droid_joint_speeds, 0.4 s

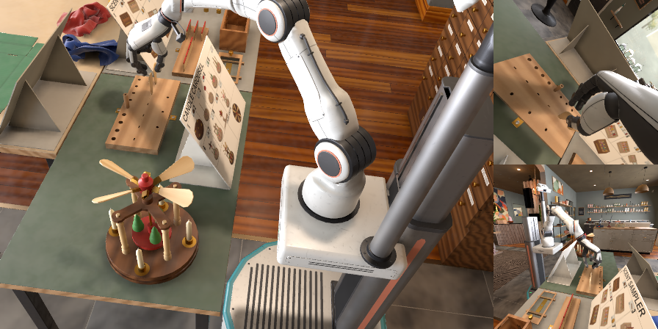R joints 42 42 71 17 52 -91, 664 -439 154, -4 -18 -98, 97 22 -8, 24, tips 22 44 176, 34 89 178, 9 89 178, -14 57 94, -30 56 85. Torso joints 522. Base. Camera 286 770 1059, 1 -68 -74, -99 -10 9

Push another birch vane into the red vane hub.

[0.06, 0.27, -0.06, 0.33, -0.25, -0.02, 0.83, 0.000, 0.000, 0.000, 0.000, 0.000, 0.000, 0.000, 0.000, 0.000, 0.000, 0.000, 0.000, 0.000, 0.000, 0.000, 0.000, 0.000, 0.000, 0.000]
